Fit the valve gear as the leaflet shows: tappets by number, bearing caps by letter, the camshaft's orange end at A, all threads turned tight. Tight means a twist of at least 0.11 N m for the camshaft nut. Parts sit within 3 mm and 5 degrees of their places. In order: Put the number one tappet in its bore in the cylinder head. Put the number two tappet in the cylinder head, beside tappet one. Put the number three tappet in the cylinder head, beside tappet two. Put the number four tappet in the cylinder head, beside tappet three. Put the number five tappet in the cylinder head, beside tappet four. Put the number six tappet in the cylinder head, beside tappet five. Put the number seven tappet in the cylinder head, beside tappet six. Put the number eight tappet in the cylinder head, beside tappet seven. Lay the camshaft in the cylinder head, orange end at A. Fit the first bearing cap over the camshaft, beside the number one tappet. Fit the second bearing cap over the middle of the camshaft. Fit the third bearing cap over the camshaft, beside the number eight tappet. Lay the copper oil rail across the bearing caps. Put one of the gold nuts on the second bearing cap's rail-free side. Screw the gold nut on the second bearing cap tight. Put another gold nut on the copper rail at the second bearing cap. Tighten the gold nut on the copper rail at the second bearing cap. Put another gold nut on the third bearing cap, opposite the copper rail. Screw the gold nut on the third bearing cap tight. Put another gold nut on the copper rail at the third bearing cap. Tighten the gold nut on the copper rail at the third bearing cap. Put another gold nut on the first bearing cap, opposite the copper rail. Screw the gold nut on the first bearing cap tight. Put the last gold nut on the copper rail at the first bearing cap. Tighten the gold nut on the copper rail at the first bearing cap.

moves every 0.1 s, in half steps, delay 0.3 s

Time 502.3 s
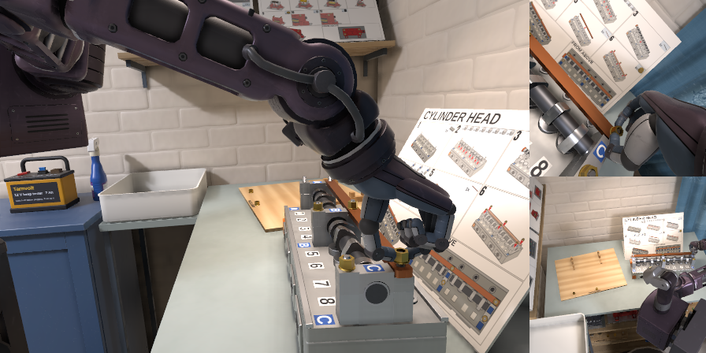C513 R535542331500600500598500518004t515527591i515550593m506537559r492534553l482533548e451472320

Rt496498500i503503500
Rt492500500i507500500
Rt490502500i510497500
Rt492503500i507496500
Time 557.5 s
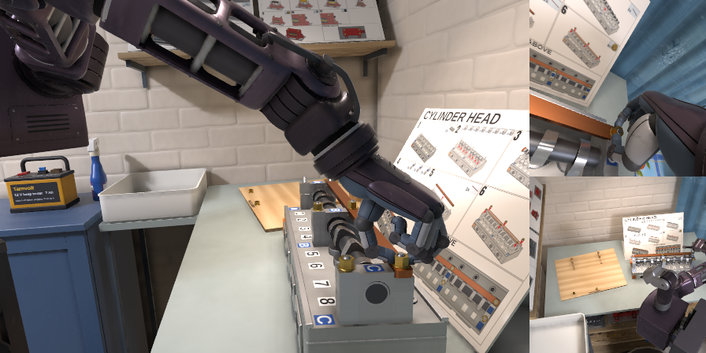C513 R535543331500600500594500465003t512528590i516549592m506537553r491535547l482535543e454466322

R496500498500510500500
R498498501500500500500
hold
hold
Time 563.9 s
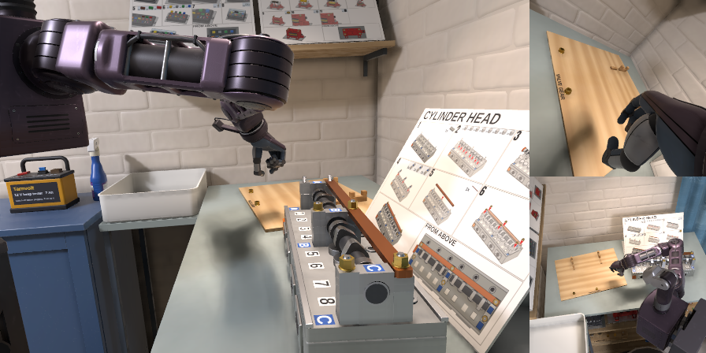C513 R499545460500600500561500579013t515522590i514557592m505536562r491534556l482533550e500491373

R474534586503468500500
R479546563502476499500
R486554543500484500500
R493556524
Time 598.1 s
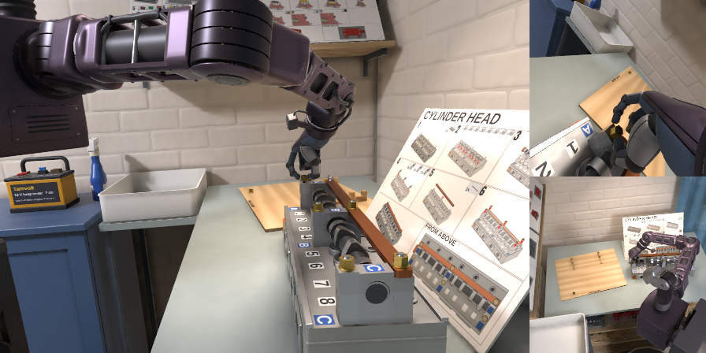C513 R520542428500600500465500594006t506526590i524551592m505537558r492534553l483533548e493483355

Rt505505498
Rt506505498i497495497
Ri497495497
Rt507505497
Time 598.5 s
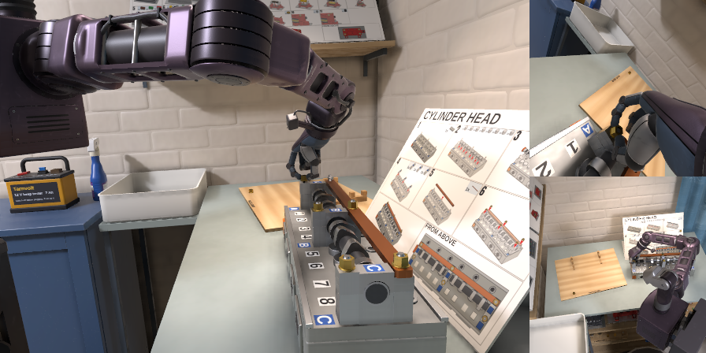C513 R520542428500600500465500594000t507529590i522546592m505537558r492534553l483533548e493483355

Ri496495497
Rt506506497i496495497
Rt506506497
hold
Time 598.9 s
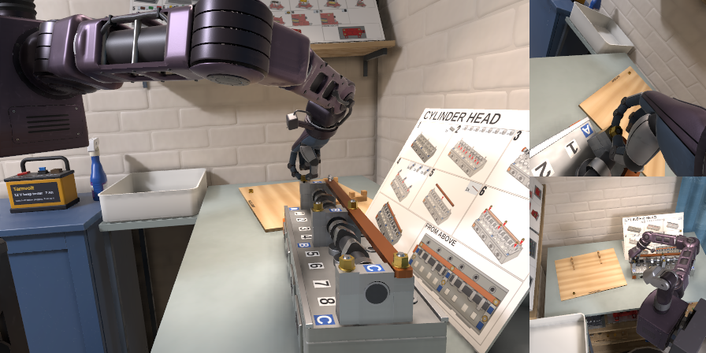C513 R520542428500600500465500594002t510528591i520547592m505537558r492534553l483533548e493483355

Ri500494497
Rt501499499i499502499
Rt501497499i499505499
Rt499497499i500505499
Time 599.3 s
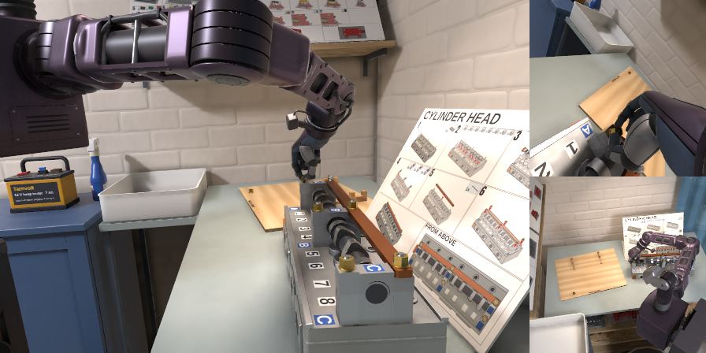C513 R520542428500600500465500594003t515527591i516548592m505537558r492534553l483533548e493483355

Rt496498500i504503500
Rt492500500i508499500
Rt490502500i509497500
Rt493503500i506496500
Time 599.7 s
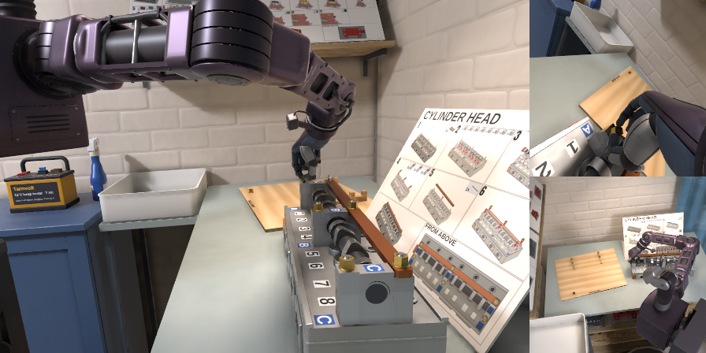C513 R520542428500600500465500594008t515525589i515553591m505537558r492534553l483533548e493483355

Rt498505500i501495500
Rt503507499i496492498
Rt506508498i495491497
Rt506506499i496494498
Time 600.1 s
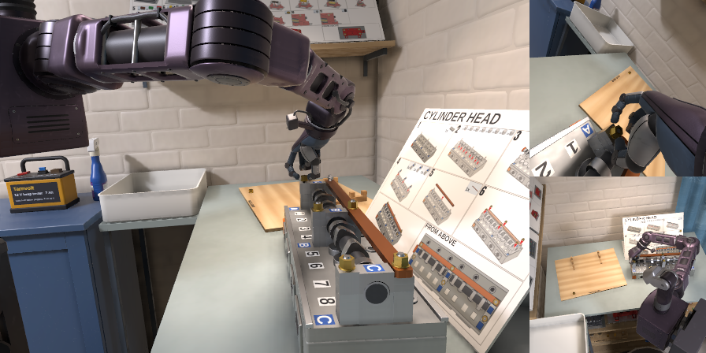C513 R520542428500600500465500594005t505526590i525550592m505537558r492534553l483533548e493483355

hold
Rt506505498
Rt506505497i496495497
Rt506505497
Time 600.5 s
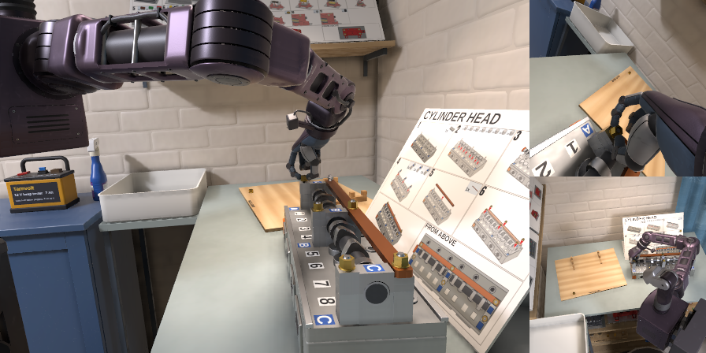C513 R520542428500600500465500594000t507529591i522546592m505537558r492534553l483533548e493483355

Rt506505497
Rt506506496i497495496
hold
Rt505507497
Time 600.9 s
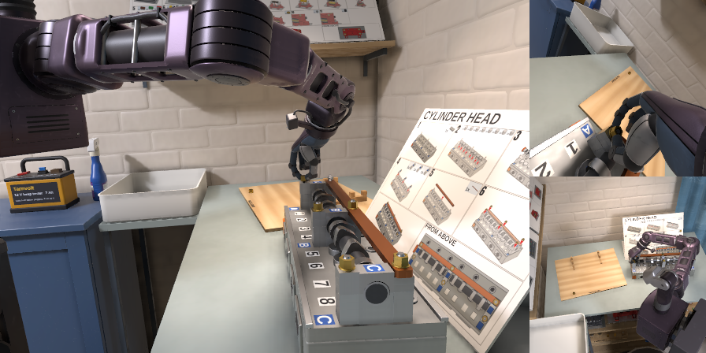C513 R520542428500600500465500594002t511527591i519548593m505537558r492534553l483533548e493483355

Rt501499500i499501500
Rt501497500i500504500
hold
Rt497498500i502503500
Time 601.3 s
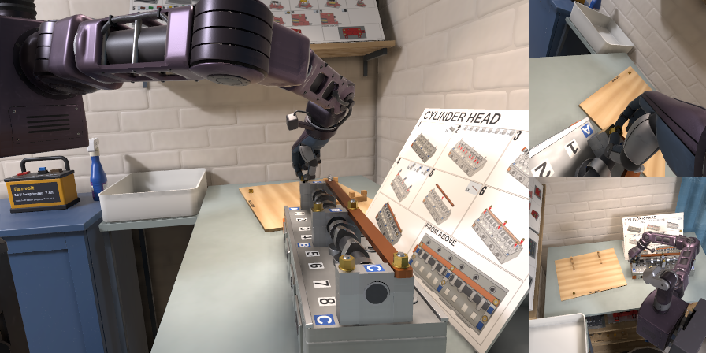C513 R520542428500600500465500594003t515527590i515549592m505537558r492534553l483533548e493483355

Rt493499500i506500500
Rt490501500i509498500
Rt491502500i507497500
Rt496504500i503496499
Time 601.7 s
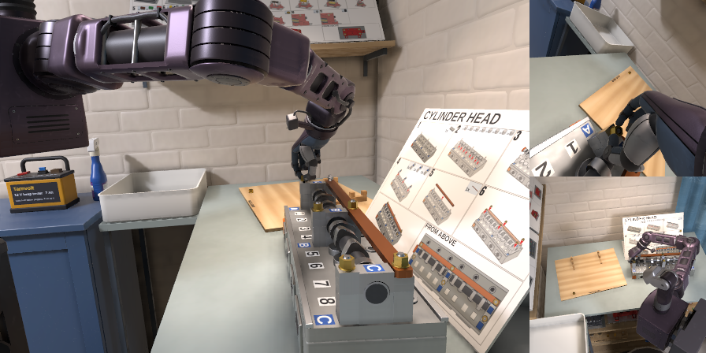C513 R520542428500600500465500594008t514525590i516553592m505537558r492534553l483533548e493483355

Rt501506499i498493498
Rt506508498i496491497
Rt507506499i496493498
hold
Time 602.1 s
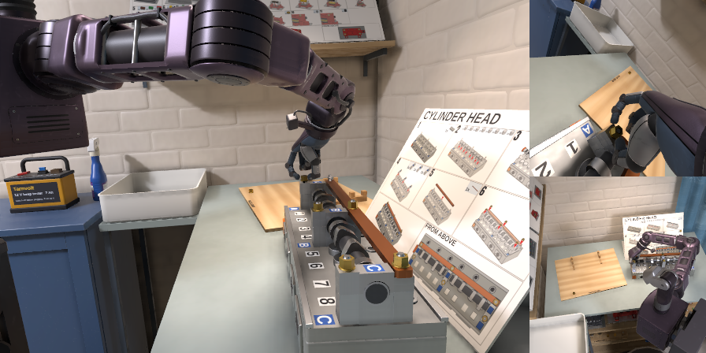C513 R520542428500600500465500594004t505527590i524549592m505537558r492534553l483533548e493483355

Rt505505498
Rt505505497i496496497
Rt506505497
Rt507505497i496496497
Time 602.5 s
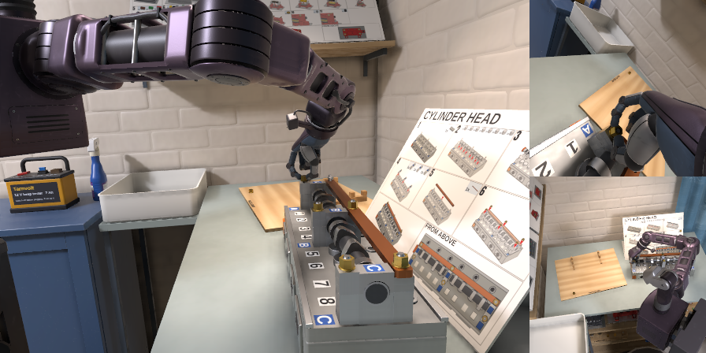C513 R520542428500600500465500594000t508529591i522546592m505537558r492534553l483533548e493483355

Ri497495497
Rt505506497i497495497
Rt504506497
Rt502500499i499500499
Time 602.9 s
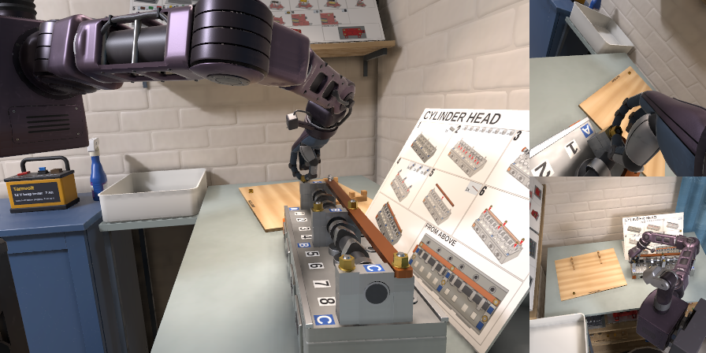C513 R520542428500600500465500594003t512527591i519548592m505537558r492534553l483533548e493483355

Rt501498499i499503499
Rt501497500i499505500
Rt499498500i501504500
Rt495499500i504502500
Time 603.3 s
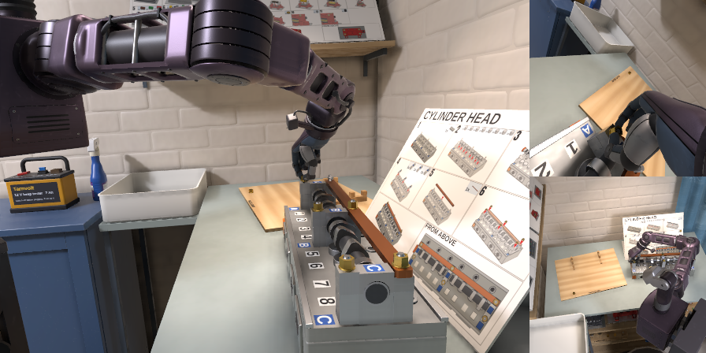C513 R520542428500600500465500594004t515527590i515549592m505537558r492534553l483533548e493483355

Rt491501500i508498500
R498500501t490502500i508496500
Rt494503500i505496500
Rt499505499i500494499
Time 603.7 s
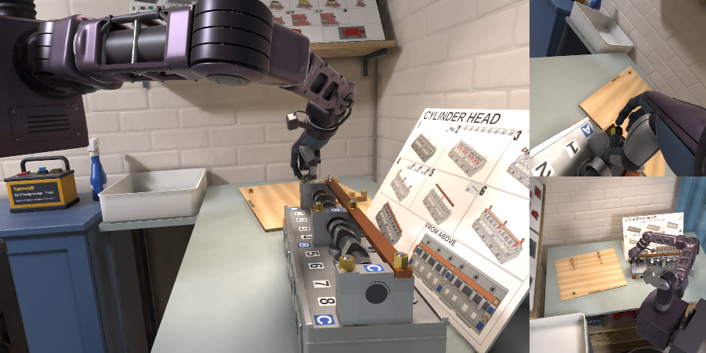C513 R520542428500600500465500594008t513525590i517553592m505537558r492534553l483533548e493483355

Rt504507499i497492498
Rt506508498i496492497
Rt506505499
hold
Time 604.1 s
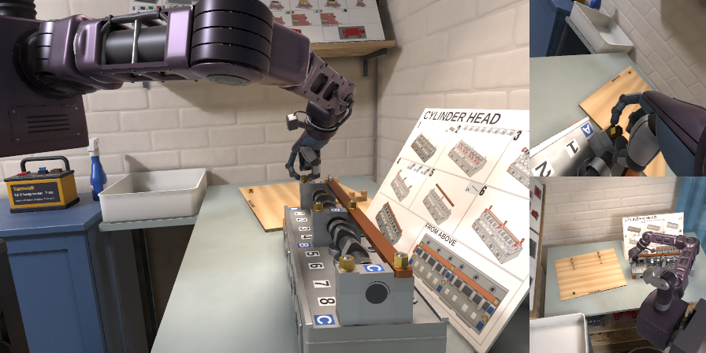C513 R520542428500600500465500594001t506528590i523548591m505537558r492534553l483533548e493483355

Rt506505498i496496497
Rt506505497
Rt506505497i495496497
Rt507505497
Ri496495497
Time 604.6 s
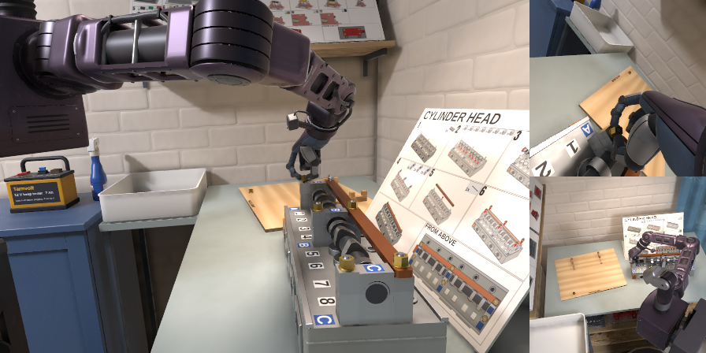C513 R520542428500600500465500594000t508529591i522546592m505537558r492534553l483533548e493483355

Rt505506497
hold
Rt501499500i500501500
Rt501497500i500504500
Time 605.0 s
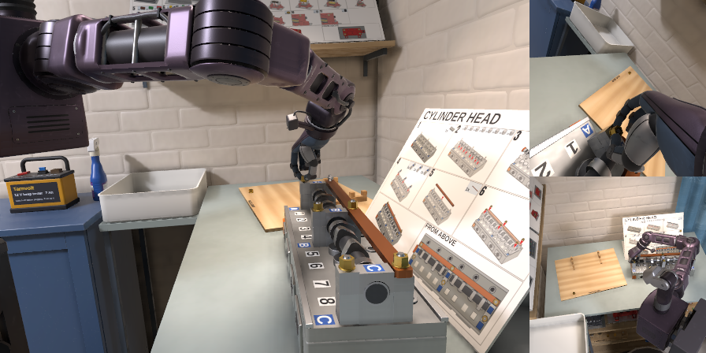C513 R520542428500600500465500594003t513527591i517549592m505537558r492534553l483533548e493483355

Rt500497500i500505500
Rt497498499i503503499
Rt493500500i507500500
Rt490501500i509497500
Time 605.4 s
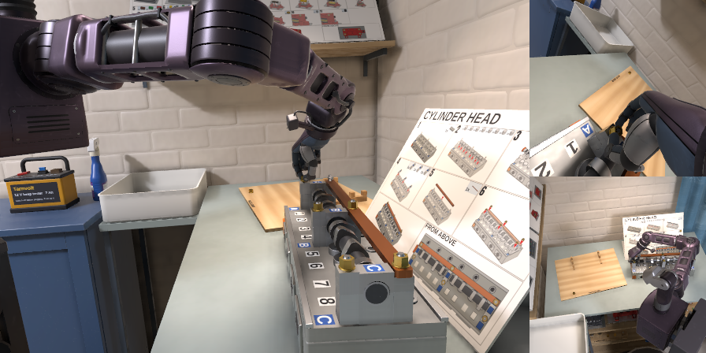C513 R520542428500600500465500594005t515526590i515550592m505537558r492534553l483533548e493483355

Rt491503500i506496500
Rt497504499i502495499
Rt502507499i497493498
Rt505508498i495492497
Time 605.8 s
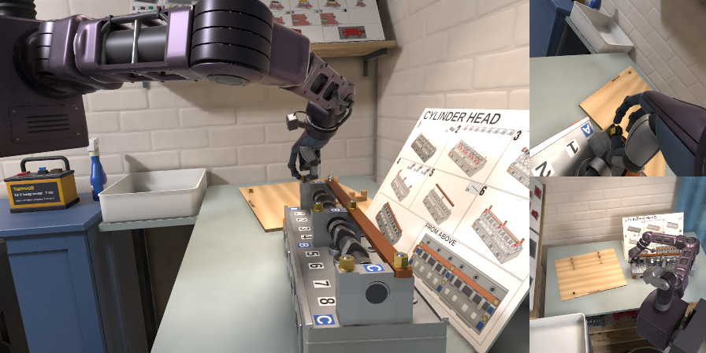C513 R520542428500600500465500594007t509525590i522552592m505537558r492534553l483533548e493483355

Rt506506499
hold
Rt506505498
Rt506505497i497495497
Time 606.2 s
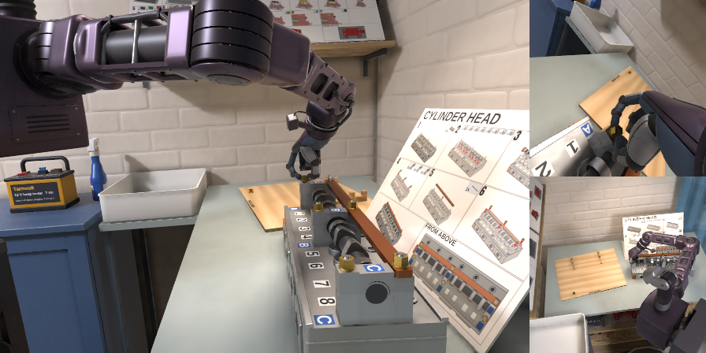C513 R520542428500600500465500594000t506529590i522546591m505537558r492534553l483533548e493483355

Rt506505497i496495497
Rt507505497
Ri496495497
Rt506506497
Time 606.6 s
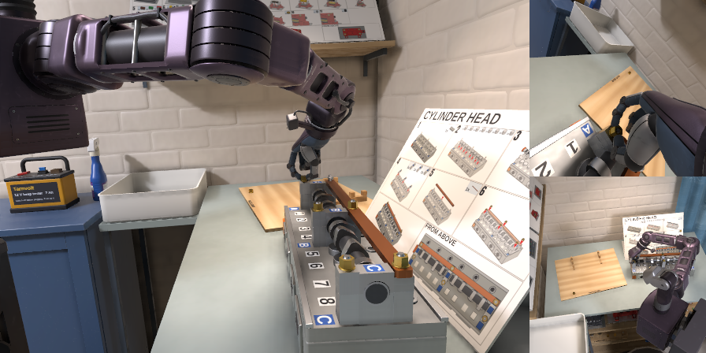C513 R520542428500600500465500594001t508528591i521547592m505537558r492534553l483533548e493483355

hold
Rt501499500i499500500
Rt501498500i500503500
Rt500497500i499505500
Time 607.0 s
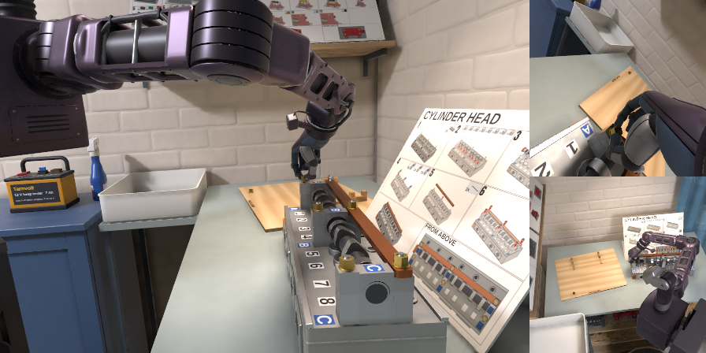C513 R520542428500600500465500594003t514527590i516549592m505537558r492534553l483533548e493483355

Rt498498499i501504499
Rt494499500i505501500
Rt491501500i509498500
Rt490502500i508496500
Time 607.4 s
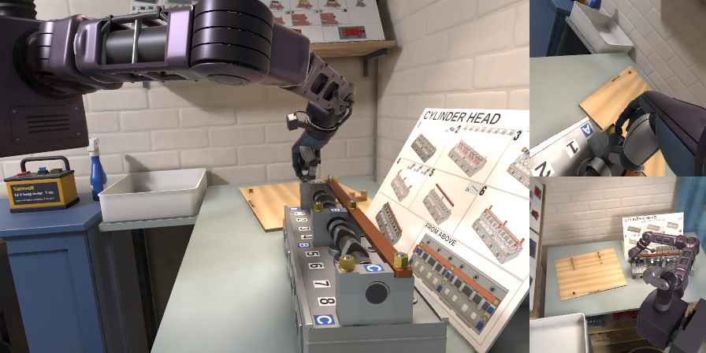C513 R520542428500600500465500594006t516525590i515551592m505537558r492534553l483533548e493483355

Rt494503500i504496500
Rt500506499i499494498
Rt505508498i496492497
Rt506508498i496492497
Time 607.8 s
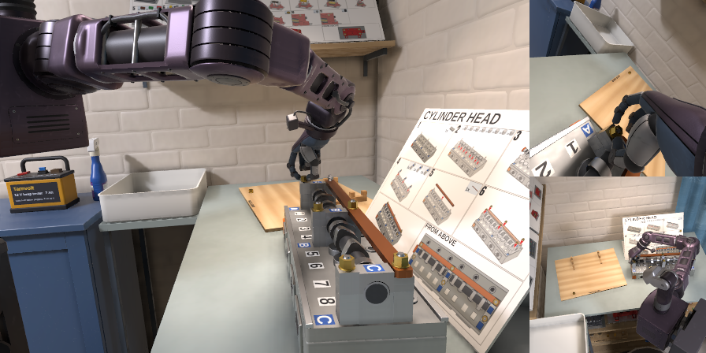C513 R520542428500600500465500594006t507525590i523551592m505537558r492534553l483533548e493483355

Rt506505499
Ri496495498
Rt507504498
Ri496496497
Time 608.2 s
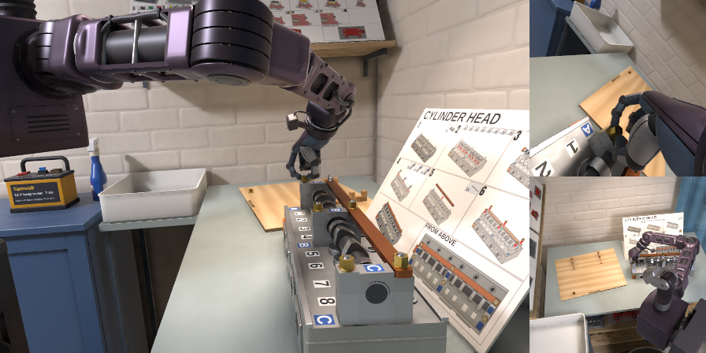C513 R520542428500600500465500594000t506530590i522546591m505537558r492534553l483533548e493483355

Rt507505497i497495497
Rt507506496i497495496
Ri497495497
Rt505506497
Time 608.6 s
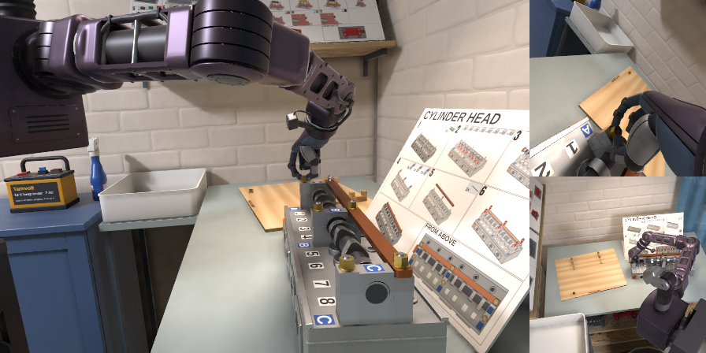C513 R520542428500600500465500594002t509528591i520547592m505537558r492534553l483533548e493483355

hold
Rt501498500i499502500
Rt501497500i499505500
Rt500497500i500505500
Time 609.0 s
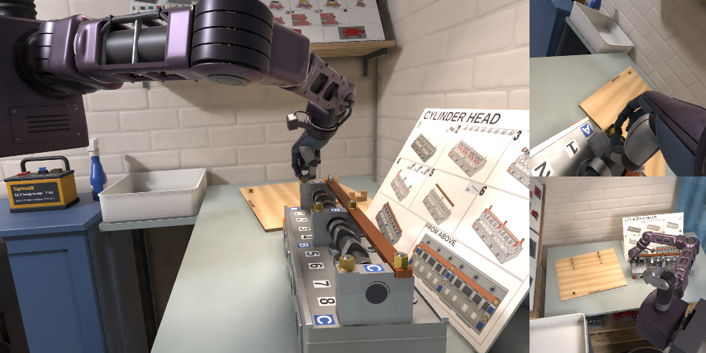C513 R520542428500600500465500594003t514527590i516549592m505537558r492534553l483533548e493483355

Rt496498500i504502500
Rt492500500i508499500
Rt490502500i509497500
Rt493503500i506496500
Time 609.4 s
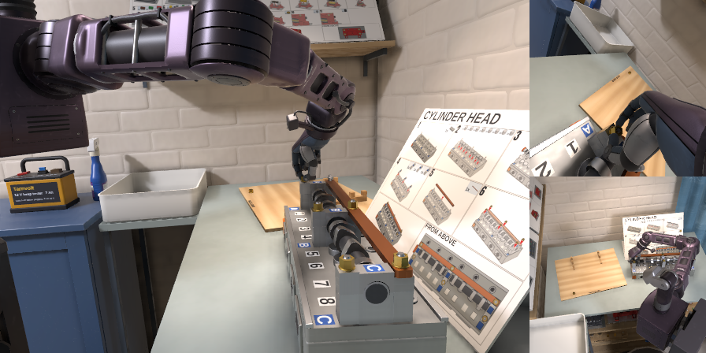C513 R520542428500600500465500594007t515525590i515553592m505537558r492534553l483533548e493483355

Rt498505499i501495499
Rt503507499i497492498
Rt506508498i495491497
Rt506505499i496494498
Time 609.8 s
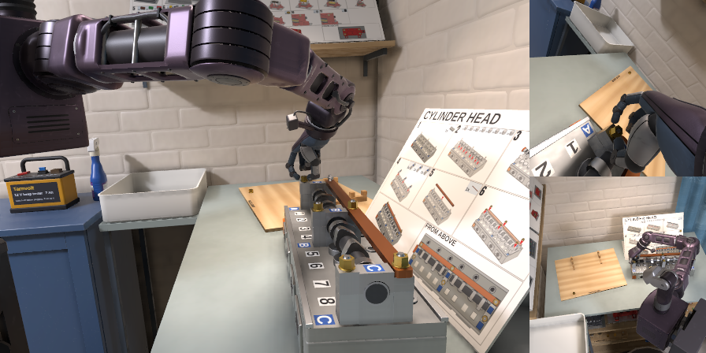C513 R520542428500600500465500594005t506526590i524551592m505537558r492534553l483533548e493483355

hold
Rt505505498i496496497
Rt506505497
Rt506505497
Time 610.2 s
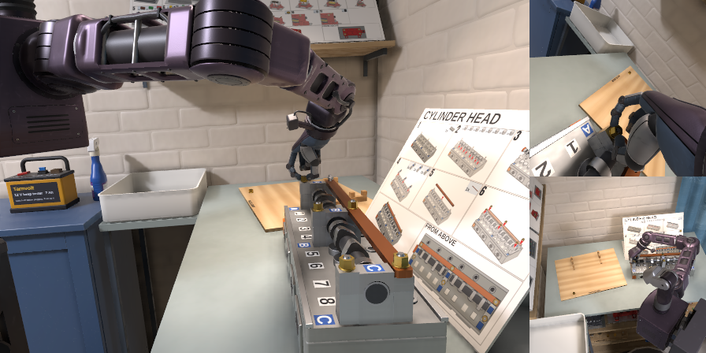C513 R520542428500600500465500594000t507529591i522546592m505537558r492534553l483533548e493483355

Rt507505496i497495496
Rt506506497
Rt505506497i497494497
Rt504506497
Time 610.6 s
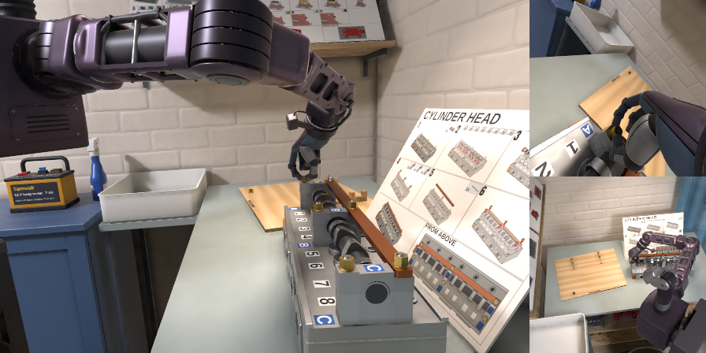C513 R520542428500600500465500594002t510528591i520548593m505537558r492534553l483533548e493483355

Rt501499500i498501500
Rt501498499i499504499
Rt500497499i499505499
Rt498498500i503503500
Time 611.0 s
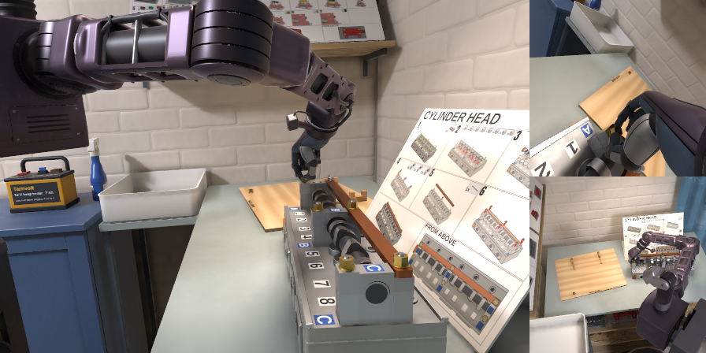C513 R520542428500600500465500594003t515527590i516549592m505537558r492534553l483533548e493483355

Rt493499500i506500500
Rt490501500i509497500
Rt490502500i507497500
Rt496504500i503496499
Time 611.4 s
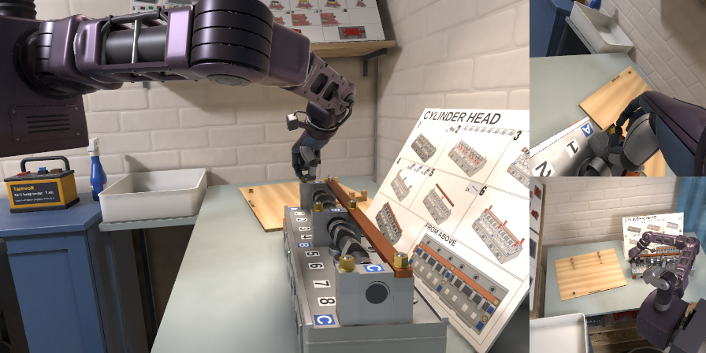C513 R520542428500600500465500594008t515525590i515553592m505537558r492534553l483533548e493483355

Rt502506499i499494498
Rt506508498i496492497
Rt506506499i495493498
Rt505505499
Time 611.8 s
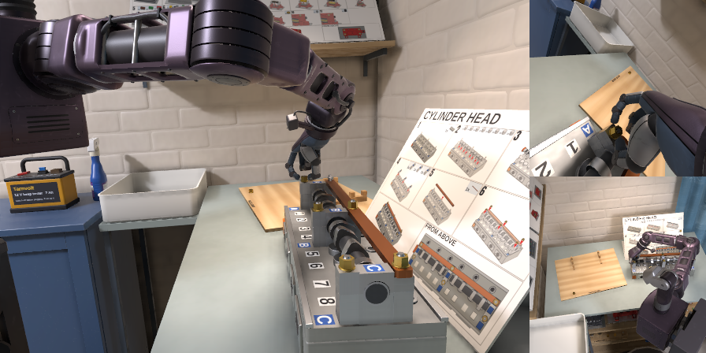C513 R520542428500600500465500594005t505526590i524550592m505537558r492534553l483533548e493483355

Rt506505498
Ri497495497
R498502501t506505497
Rt506506497i497495497
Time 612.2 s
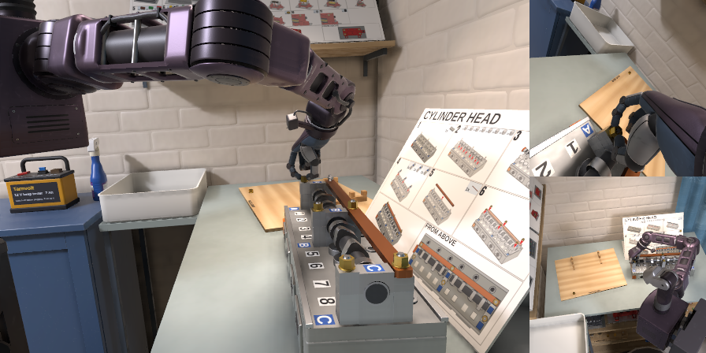C513 R520542428500600500465500594000t507529591i521547592m505537558r492534553l483533548e493483355

Rt506506497i497495497
Rt506506497
hold
Rt502500500i499500500
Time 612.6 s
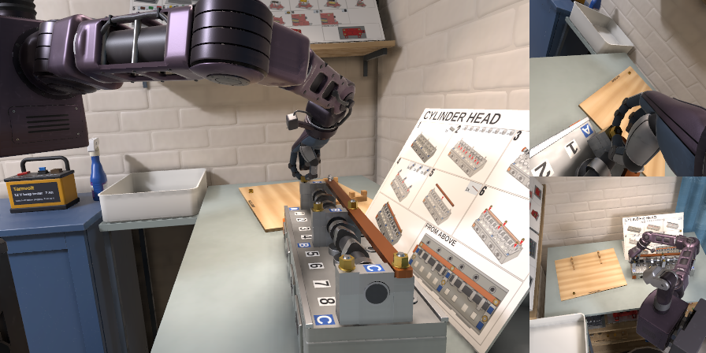C513 R520542428500600500465500594002t511527591i519548592m505537558r492534553l483533548e493483355

Rt501498500i499503500
Rt501497500i499505500
Rt499498499i500504499
Rt495499500i504502500
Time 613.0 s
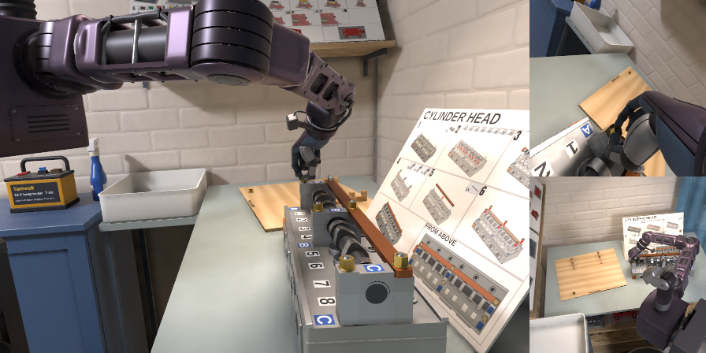C513 R520542428500600500465500594003t515527590i516549592m505537558r492534553l483533548e493483355

Rt491500500i508498500
Rt490502500i508496500
Rt494503500i505496500
Rt499505499i500494499
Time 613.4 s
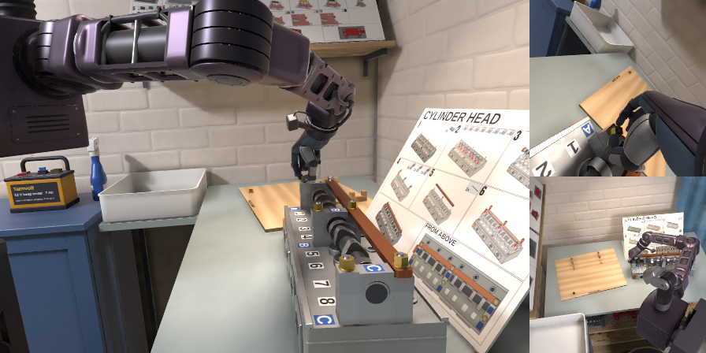C513 R520542428500600500465501594008t514525590i516553592m505537558r492534553l483533548e493483355

Rt504507499i496492498
Rt505508498i495492497
Rt506505499
Rt506505498
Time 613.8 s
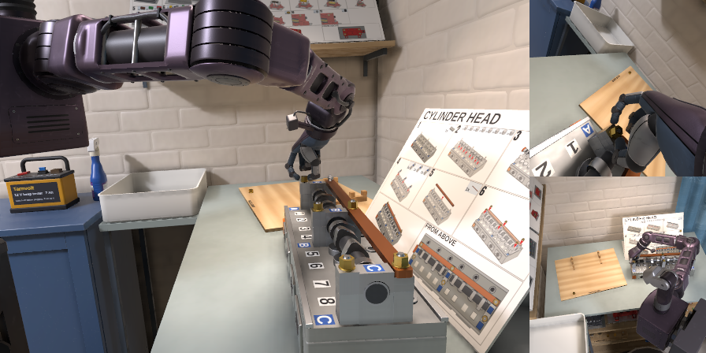C513 R520542428500600500465500594003t505527590i524549592m505537558r492534553l483533548e493483355

Ri497495497
Rt505505497
Rt505505497i496496497
Rt505505497
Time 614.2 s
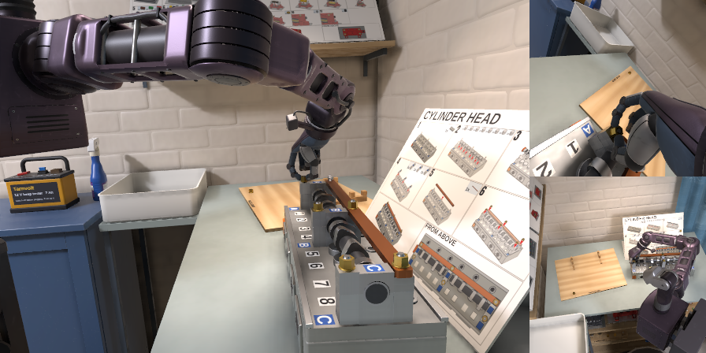C513 R520542428500600500465500594000t509529591i521546592m505537558r492534553l483533548e493483355

Rt505505497i497495497
Rt504506497
hold
Rt501499499i498502499
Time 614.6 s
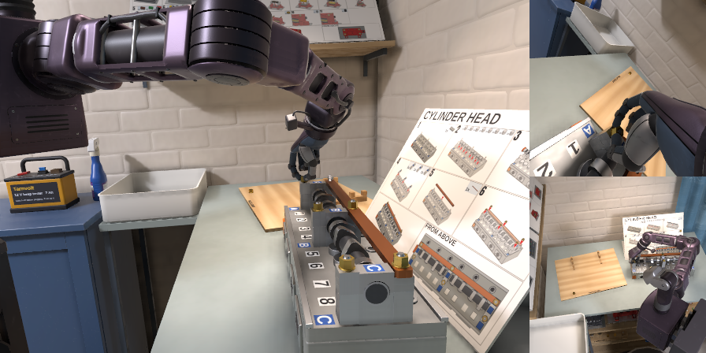C513 R519542427500600500465500594002t513528591i518548592m505537558r492534553l483533548e493483355

Rt500498499i498505499
Rt500497499
Rt496498500i503503500
Rt492500500i507500500
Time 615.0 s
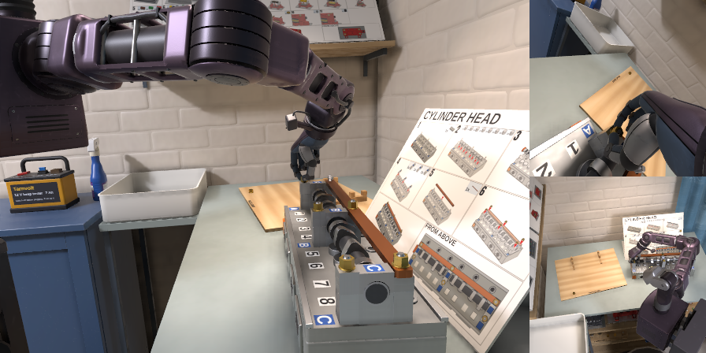C513 R519542428500600500465500593004t516527590i516549593m505537558r492534553l483533548e493483355

Rt490501501i510497500
Rt492503500i506496500
Rt497504500i502495499
Rt502507499i497493498
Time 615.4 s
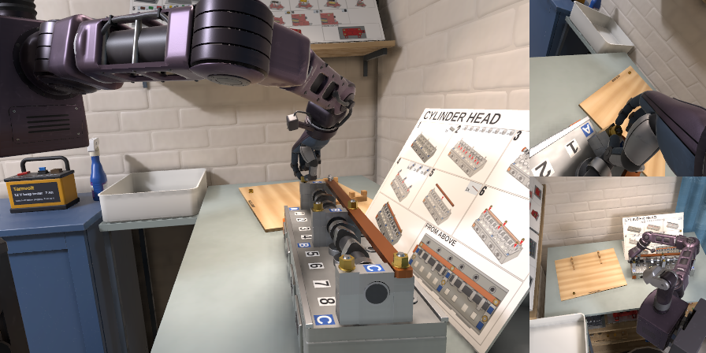C513 R520542428500600500465500594008t512525590i518553592m505537558r492534553l483533548e493483355

Rt505508498i495491497
Rt506506499
Ri497495498
Rt506505498
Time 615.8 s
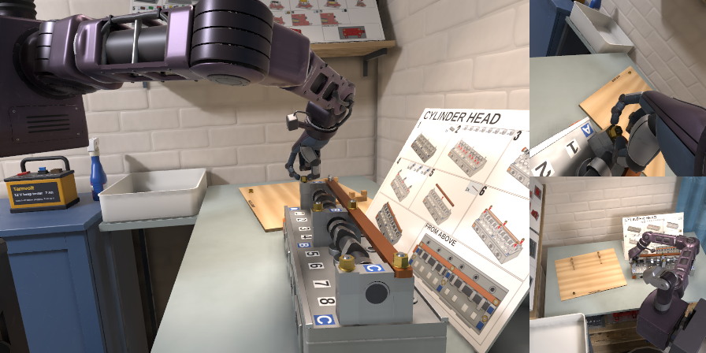C513 R520542428500600500465500594001t506529590i523548591m505537558r492534553l483533548e493483355

Ri497495497
Rt506504497i496495497
Rt507505497
Rt507505497i496495497
Rt506506497
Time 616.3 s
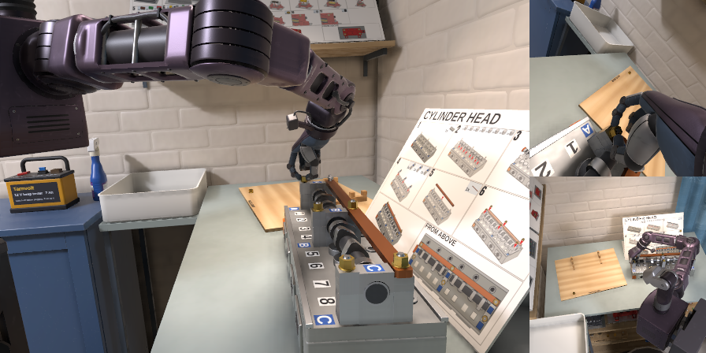C513 R520542428500600500465500594000t509529591i521547592m505537558r492534553l483533548e493483355

Rt505506497
Rt502499499i498501499
Rt502498499i499504499
Rt501497500i499505500
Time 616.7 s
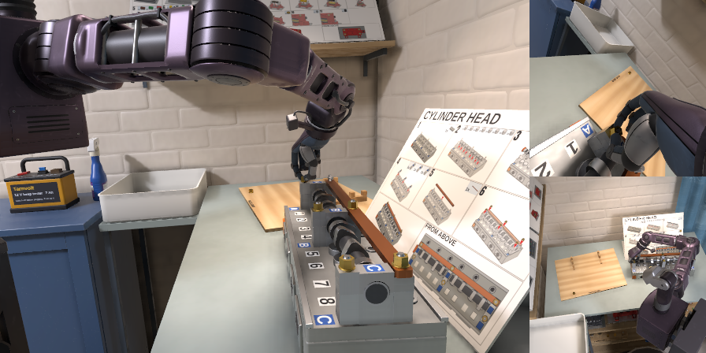C513 R520542428500600500465500594003t514527591i516549592m505537558r492534553l483533548e493483355

Rt499498500i502503500
Rt494499500i505501500
Rt491501500i509498500
Rt490502500i508497500
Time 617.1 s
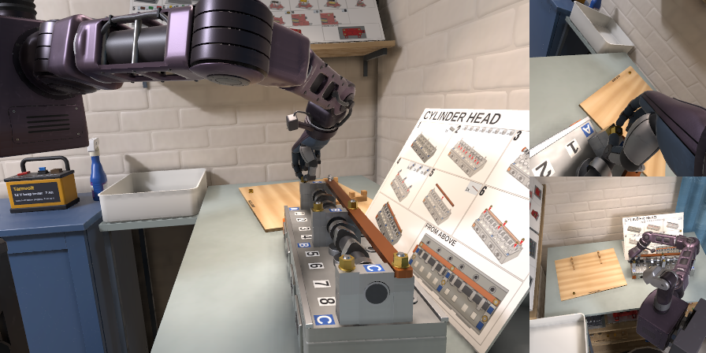C513 R520542428500600500465500594007t516525590i515553592m505537558r492534553l483533548e493483355

Rt495503500i504496500
Rt500506499i499494498
Rt505508499i496492498
Rt505508498i495492497
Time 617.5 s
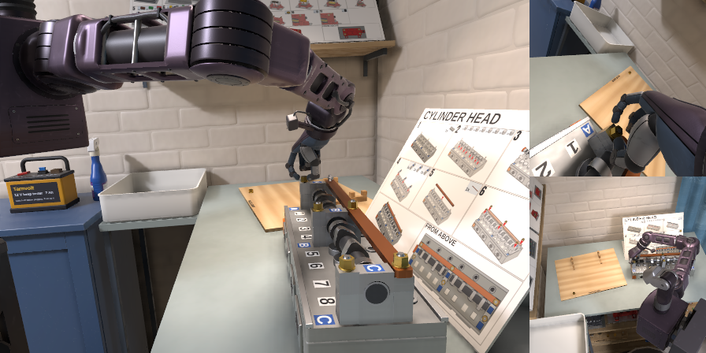C513 R520542428500600500465500594006t506526590i524551592m505537558r492534553l483533548e493483355

Rt506505499
Ri497495498
Rt507505497i497495497
Rt506505497i496496497
